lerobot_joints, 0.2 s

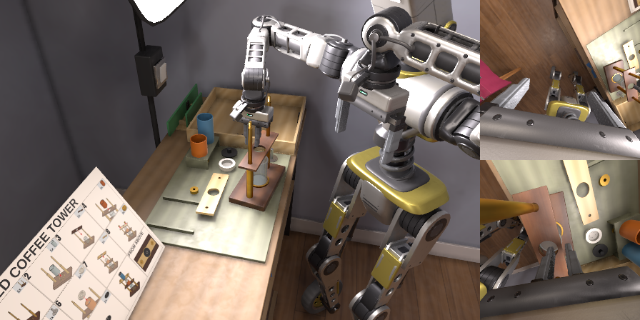R joints 103 82 -111 137 -95 84 18, 289 -294 985, 0 -1 -100, 61 -79 1, 20. L joints 138 41 -98 112 133 -99 72, 312 138 1247, 0 0 -100, 0 -100 0, 110. Torso joints 470. Base. Camera 816 555 1664, -40 -69 -60, -87 50 -1
{"right_j1.pos": 103.1, "right_j2.pos": 82.3, "right_j3.pos": -111.3, "right_j4.pos": 137.4, "right_j5.pos": -95.4, "right_j6.pos": 83.5, "right_j7.pos": 17.5, "right_grip.pos": 19, "left_j1.pos": 138.1, "left_j2.pos": 40.9, "left_j3.pos": -97.8, "left_j4.pos": 112.0, "left_j5.pos": 132.6, "left_j6.pos": -98.7, "left_j7.pos": 72.0, "left_grip.pos": 100, "t1.pos": 469.9, "forward.pos": 0.0, "left.pos": 0.0, "turn_left.pos": 0.0}

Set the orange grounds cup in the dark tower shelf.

{"right_j1.pos": 103.7, "right_j2.pos": 82.4, "right_j3.pos": -110.6, "right_j4.pos": 137.4, "right_j5.pos": -94.3, "right_j6.pos": 84.4, "right_j7.pos": 17.4, "right_grip.pos": 19, "left_j1.pos": 138.1, "left_j2.pos": 40.9, "left_j3.pos": -97.8, "left_j4.pos": 112.0, "left_j5.pos": 132.6, "left_j6.pos": -98.7, "left_j7.pos": 72.0, "left_grip.pos": 100, "t1.pos": 469.8, "forward.pos": 0.1, "left.pos": 0.0, "turn_left.pos": 0.0}
